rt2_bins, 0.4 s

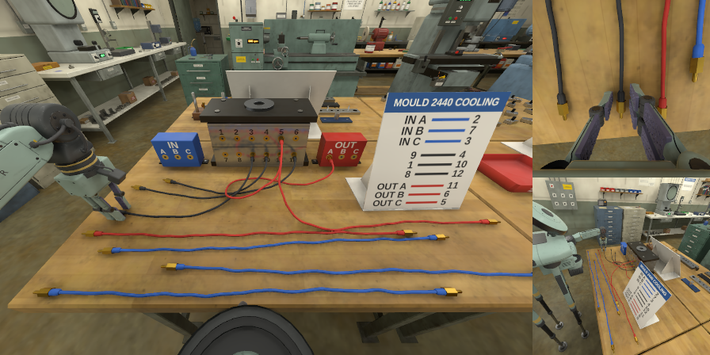R 634 291 22, 0 0 -100, -93 37 0, 26. Base. Head -14 41. Camera 237 -21 405, 73 -19 -66, -25 -97 0

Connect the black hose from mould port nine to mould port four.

0 128 128 125 128 128 128 220 128 128 128 128 128
